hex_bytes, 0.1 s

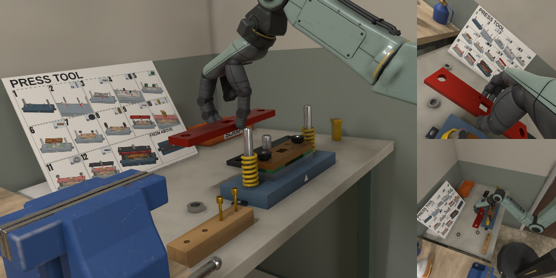R 25 155 774, -1 100 0, -75 -1 66, 44, tips 19 24 149, 31 87 150, 9 88 150, -13 52 67. Base. Camera 306, -2 24 97, 100 8 0

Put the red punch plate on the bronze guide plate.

75E79A7A2800800800BEA800800800800800800800800800800800800800800800
